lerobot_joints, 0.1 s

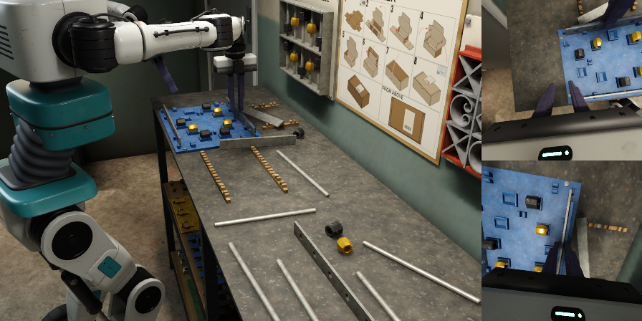R joints 87 3 -97 47 -87 83 -21, 588 -44 44, 0 0 -100, 91 -42 0, 17. L joints 99 52 -107 116 -105 62 43, 493 181 83, 34 -15 -93, -42 -91 0, 36. Torso joints 332. Base. Camera -365 -1151 552, 59 68 -43, 75 -67 -2
{"right_j1.pos": 87.2, "right_j2.pos": 2.9, "right_j3.pos": -97.1, "right_j4.pos": 47.0, "right_j5.pos": -87.2, "right_j6.pos": 82.8, "right_j7.pos": -21.0, "right_grip.pos": 13, "left_j1.pos": 98.7, "left_j2.pos": 52.0, "left_j3.pos": -106.9, "left_j4.pos": 115.8, "left_j5.pos": -104.6, "left_j6.pos": 62.1, "left_j7.pos": 43.1, "left_grip.pos": 28, "t1.pos": 332.2, "forward.pos": 0.0, "left.pos": 0.0, "turn_left.pos": 0.0}

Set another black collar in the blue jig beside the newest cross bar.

{"right_j1.pos": 88.3, "right_j2.pos": 3.2, "right_j3.pos": -96.7, "right_j4.pos": 47.6, "right_j5.pos": -86.8, "right_j6.pos": 83.8, "right_j7.pos": -20.7, "right_grip.pos": 13, "left_j1.pos": 98.7, "left_j2.pos": 52.1, "left_j3.pos": -106.9, "left_j4.pos": 115.9, "left_j5.pos": -104.6, "left_j6.pos": 62.1, "left_j7.pos": 43.1, "left_grip.pos": 28, "t1.pos": 332.2, "forward.pos": 0.0, "left.pos": 0.0, "turn_left.pos": 0.0}
